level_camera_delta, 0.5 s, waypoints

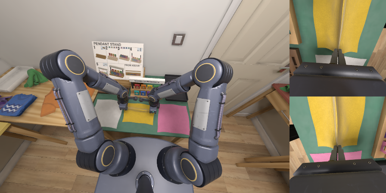R 60 694 343, 0 100 0, 9 0 100, 2. L -148 694 368, 0 100 0, -9 0 -100, 2. Base. Head 5 55. Camera 759, 0 82 57, 100 0 0

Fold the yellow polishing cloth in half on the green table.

R504464542500500500498 L504464538500500500499 B500500500 E500500
